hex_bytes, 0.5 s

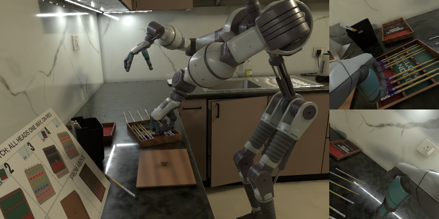R -163 218 1690, 0 100 0, -98 0 -18, 119, tips 21 -14 152, 30 130 154, 6 130 154. L -16 438 1144, 11 97 21, 91 -18 37, 0, tips 24 -48 133, 27 -68 136, 9 -55 80. Base. Camera 1284, -1 28 96, 100 4 0

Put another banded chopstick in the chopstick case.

8008008008008008000008008008008008008008008008007E17EB89F80780D815FFF800800800800800800800800800800800800
